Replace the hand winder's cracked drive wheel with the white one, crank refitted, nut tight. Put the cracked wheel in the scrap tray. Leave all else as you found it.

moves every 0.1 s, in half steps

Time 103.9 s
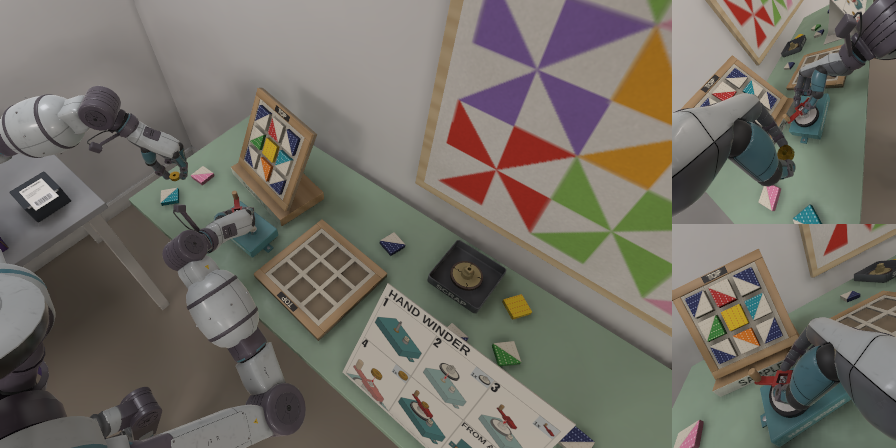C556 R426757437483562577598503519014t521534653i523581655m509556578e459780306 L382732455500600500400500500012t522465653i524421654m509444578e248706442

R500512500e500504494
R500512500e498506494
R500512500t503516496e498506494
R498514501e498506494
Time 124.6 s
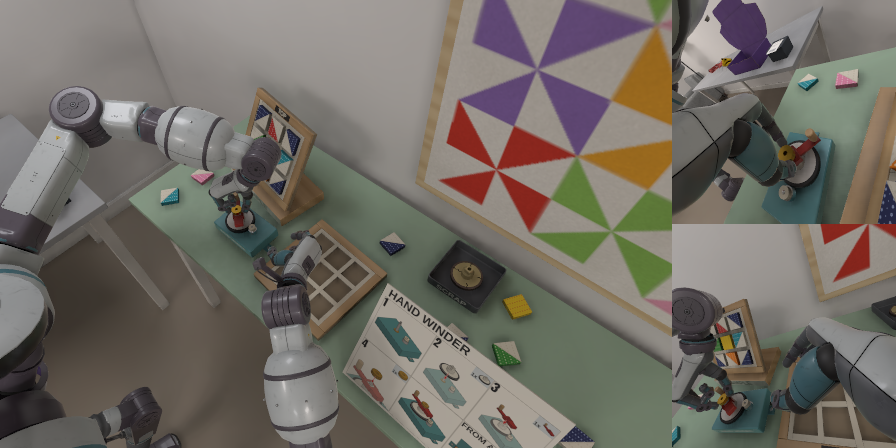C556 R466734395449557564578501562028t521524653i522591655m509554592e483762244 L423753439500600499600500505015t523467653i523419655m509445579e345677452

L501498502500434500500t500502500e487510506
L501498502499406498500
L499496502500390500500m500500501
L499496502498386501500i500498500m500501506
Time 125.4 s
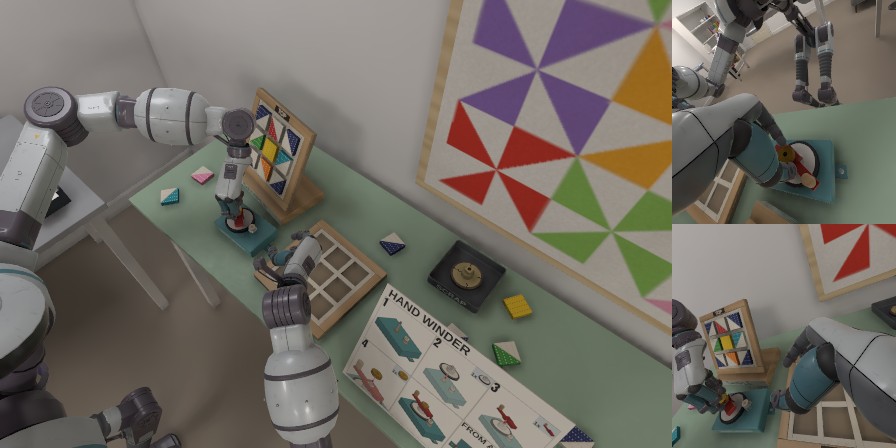C556 R467734395449557564578501562028t521525653i522591655m509554592e483762244 L423752440499600501508499600019t522469653i523415655m509445588e322681457

L498498501499386496500m500500503
L498498501499388496500m499500503
L498498501499398496500
L498498501499410496500m500500502
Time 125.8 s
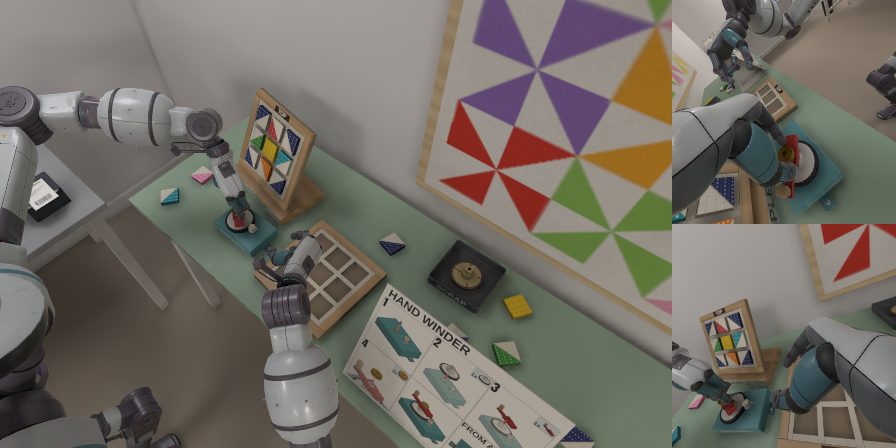C556 R466733395449557564578501562028t521524653i522591655m509554592e483762244 L423752440498600500434498575019t522470653i523414655m508446592e300679457

L500498500501418496500m500500501
L499498498501426496500
L499498498501434496500e456474484
L498498499501438496500
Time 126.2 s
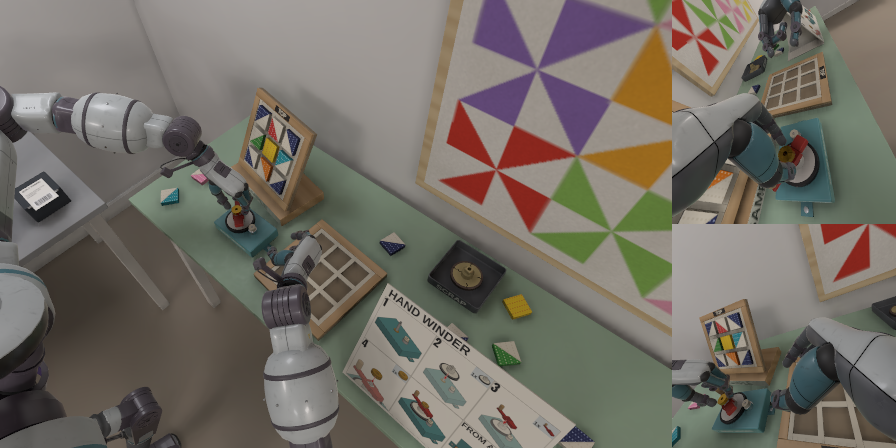C556 R466734395449557564578501562028t521524653i522591655m509554592e483762244 L423752440499600499404499529019t522470653i523414655m508446592e289674453

L500498500501440498500
L499498498501442498500
L499500498502444499500e504462486
L499500498502444499500e505488496
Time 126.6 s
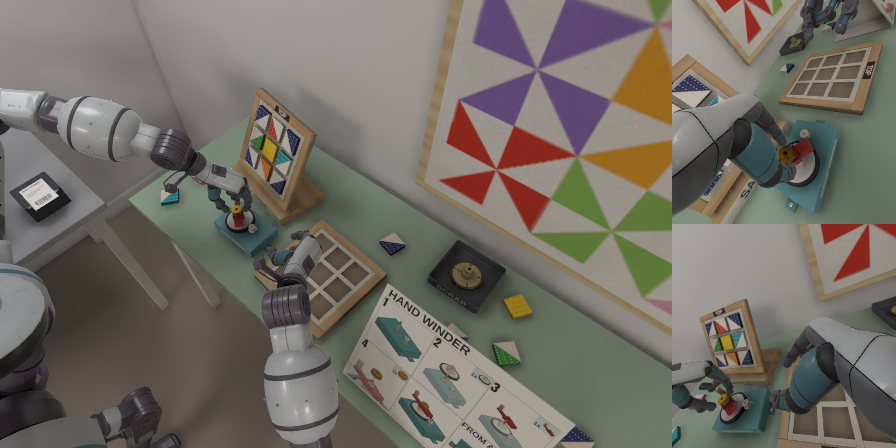C556 R466734395449557564578501562028t521524653i522591655m509554592e483762244 L423752440500600499401500487019t522470653i523414655m508446592e288665450

L500500500502442499500e511516507
L500500500502434499500e517534516
L500502500502424499500e535532519
L500502500502418501500e560500511
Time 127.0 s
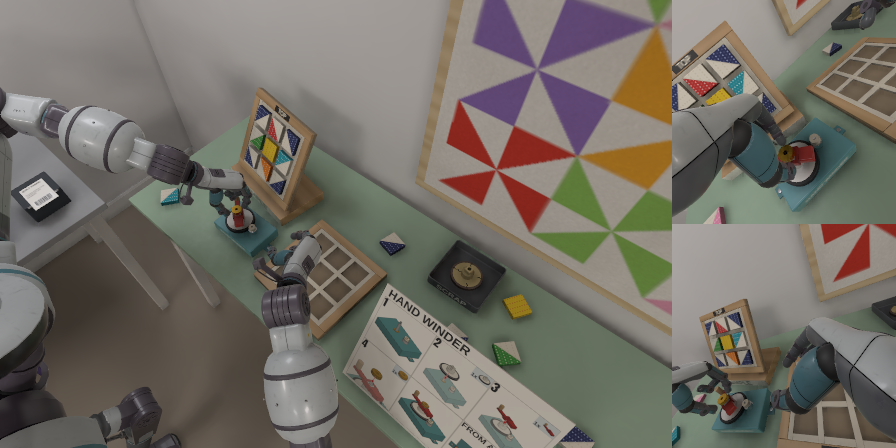C556 R466734395449557564578501562028t521524653i522591655m509554592e483762244 L423752440500600498418499442019t522470653i523414655m508446592e291671453

L502500499502410501500
L503500497504406501500t500499500
L503502497504418501500t500496500i500504500e602458490
L501504498503438503500
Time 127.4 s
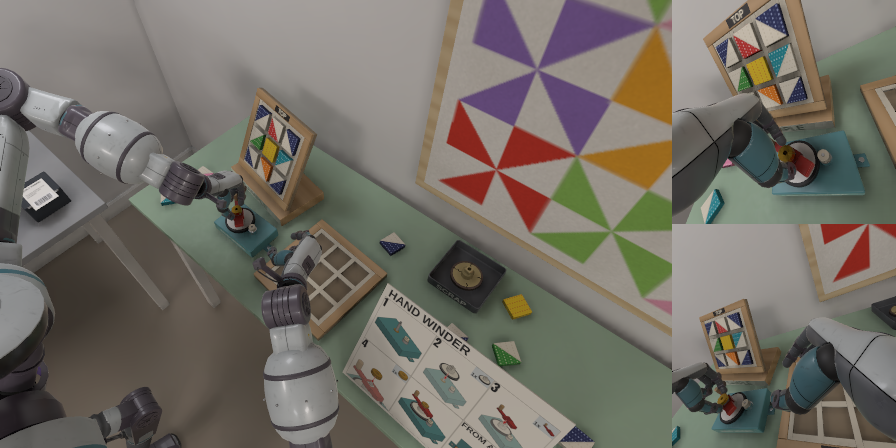C556 R467734394449557564578501562028t521524653i522591655m509554592e483762244 L423752440501600499468499405018t522468653i523415655m508446592e309663452

L500502500503466503500t499496500i500504500
L500498500502488501500t499500500i500501500
Lt500495499i501505499m500500499
L499500498501500502500t501489497i502511497m500501496
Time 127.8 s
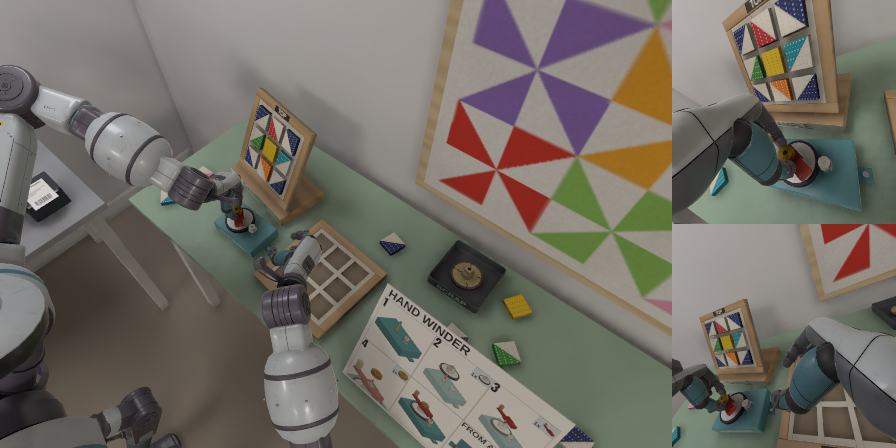C556 R466734395449557564578501562028t521524653i522591655m509554592e483762244 L423753440501600500483500401014t521466653i523417655m508446592e315661451

Lt501484496i502516496
L500500500500502500500t501486496i502515496m500500496
L500500500500520500500t501485496i502516496m500500496
L500500500500542500500t502485496m500500496
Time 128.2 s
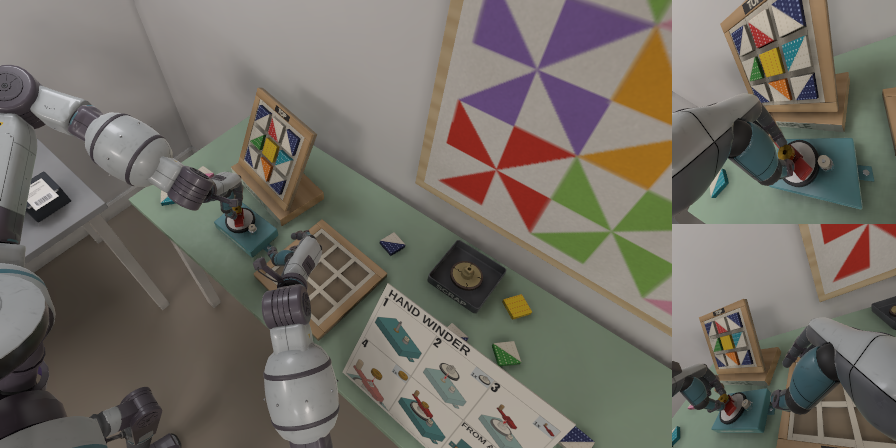C556 R467734395449557564578501562028t521524653i522591655m509554592e483762244 L423753440500600500478500402010t521463652i523419654m508446587e314661451

L501498502500568500500m500500496
L501500502500590500500m500500496
L498500501499592498500e403522498
L498500501499582496500m500500496e428488484
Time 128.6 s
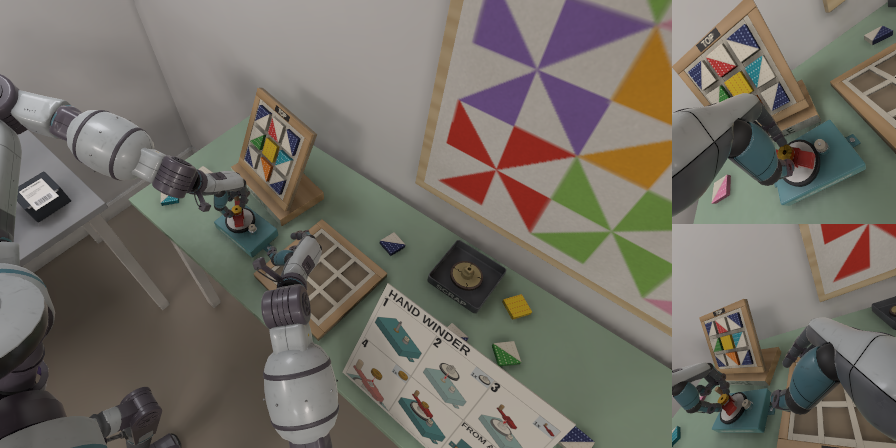C556 R466734395449557564578501562028t521524653i522591655m509554592e483762244 L423753440499600500429500430011t521464653i523419654m509446582e297666452

L499500498499574498500e447482485
L499500498498568499500
L500500500498562499500m500498499
L500500500498558499500e483508499
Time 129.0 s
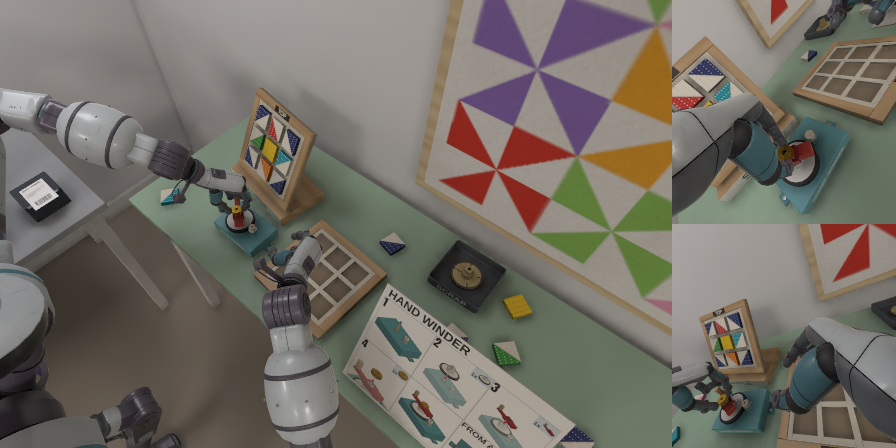C556 R467734395449557564578501562028t521524653i522591655m509554592e483762244 L423753440500600501404500473011t520463652i523419655m509446579e289665450

L500500500498556501500
L500498500498556501500
L500498500498556499500
L500500500498558499500
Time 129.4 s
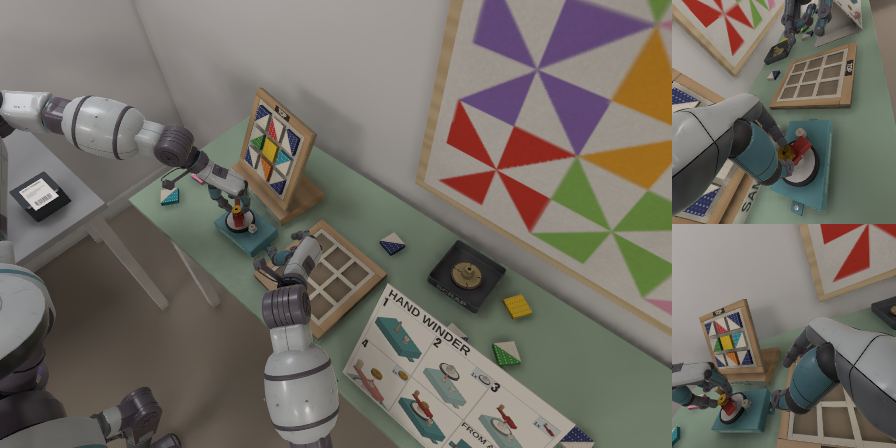C556 R467734395449557564578501562028t521524653i522591655m509554592e483762244 L423753440500600500401500514011t520463652i523419655m509444579e288670452

L499500498500558500500
L501500498501562502500
L501500498501570502500
L500500500498576501500
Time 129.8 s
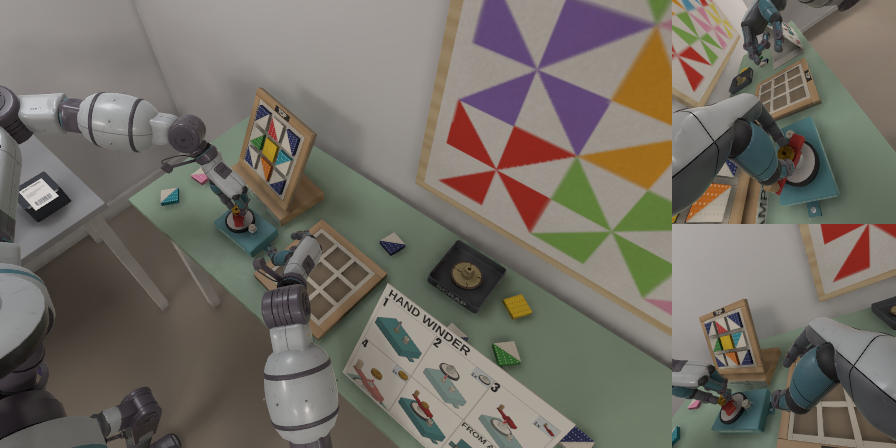C556 R466734395449557564578501562028t521524653i522591655m509554592e483762244 L423753440500600501417500556011t520464652i523419655m509444579e294678455

L500500500498586501500
L501500498501598502500t504485496
L501500498501606502500
L501500498501610504500
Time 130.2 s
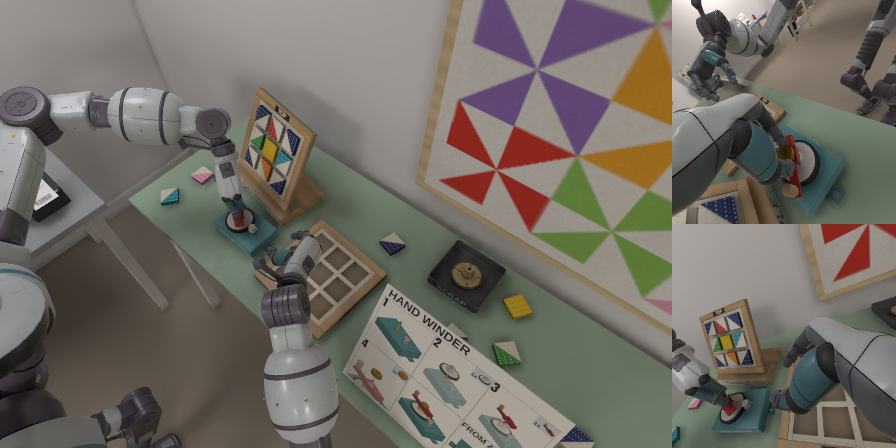C556 R467734395449557564578501562028t521524653i522591655m509554592e483762244 L423753440502600500472501596011t521464653i523419655m509444579e311681458

L499500498503614503500
L499500496503614503500
L499500496503614503500
L498500499503614503500
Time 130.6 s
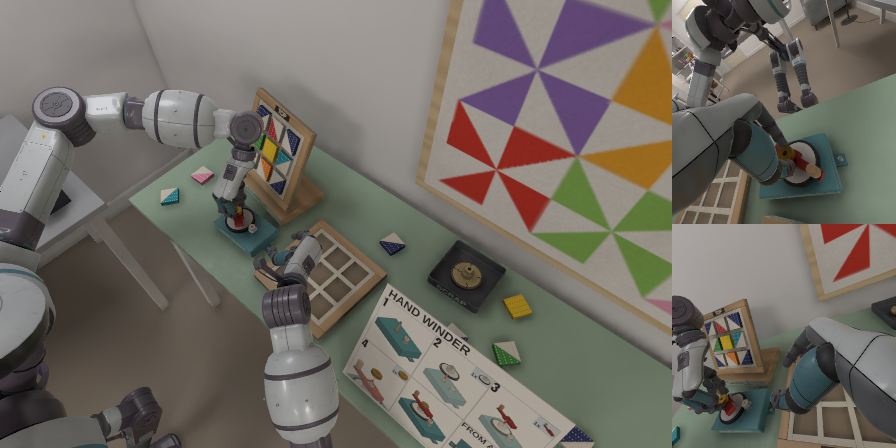C556 R467734395449557564578501562028t521524653i522591655m509554592e483762244 L424753439502600498552500585012t522465653i523420654m509444579e333680456

L498500499505614503500
L498500499507614502500e552488484
L498500501507600502500t501491498i501507498
L498500501505576503500t499500500i500501500
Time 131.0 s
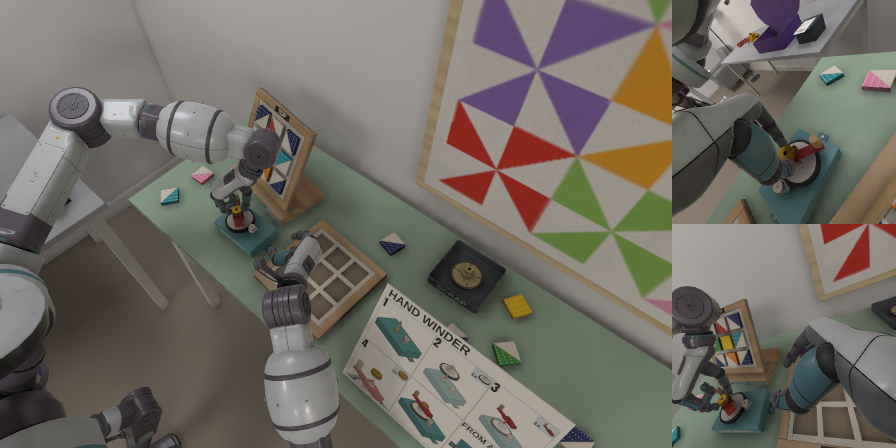C556 R467734395449557564578501562028t521524653i522591655m509554592e483762244 L423753439501600498597499523012t523465653i523420654m509444579e344678453

L498500501505548503500t499500500i500499500
L498500501504522501500t499500500
L501498502504494499500t499500500i500499500
L501498502502468499500t500501500i500499500
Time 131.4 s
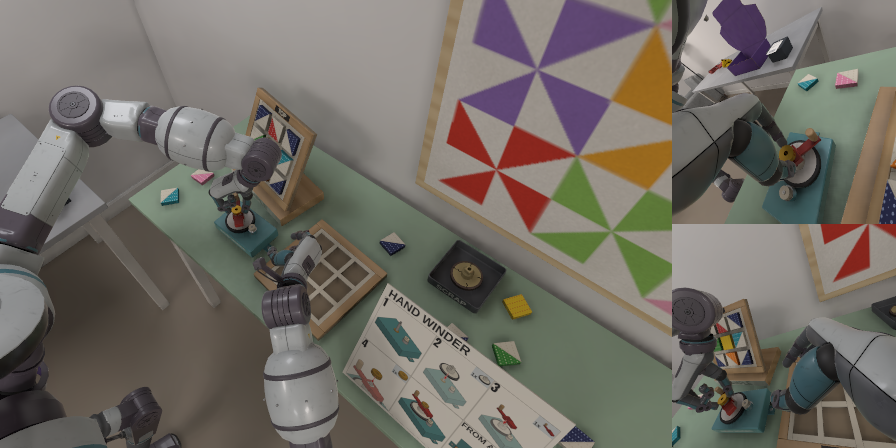C556 R466734395449557564578501562028t521524653i522591655m509554592e483762244 L423753439500600499600500504015t522467653i523419655m509444579e345677452

L501498502502440499500t500502500i500497500e493508504
L501498502500412500500t500502499
L499496504500392500500m500501502
L499496504498386501500t500501500m500501507
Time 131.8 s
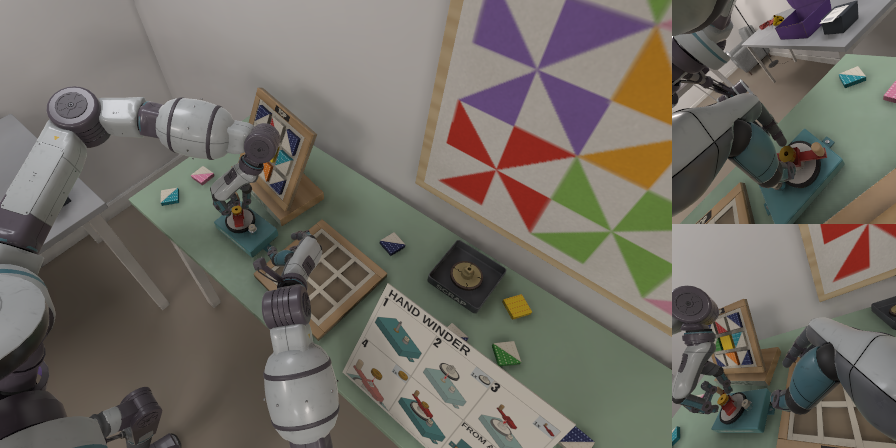C556 R467734395449557564578501562028t521524653i522591655m509554592e483762244 L423752439500600501581500558019t522469653i523416655m509444579e341678454

L499498502498386499500i500499500m500502509
L498498501497386497500m500501509e406516520
L499498502499384496500i499499500m500500506
L499500502499384498500
